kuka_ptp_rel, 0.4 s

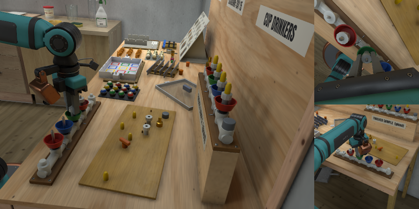R joints -5 -21 119 0 82 128, 437 32 93, 0 0 -100, 84 -55 0, 23. Camera 729 -625 496, -3 88 -48, 100 6 6

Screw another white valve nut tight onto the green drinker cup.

PTP_REL {A1 0.10, A2 0.03, A3 0.00, A4 -0.01, A5 0.01, A6 32.15}
GRIP(19.8)
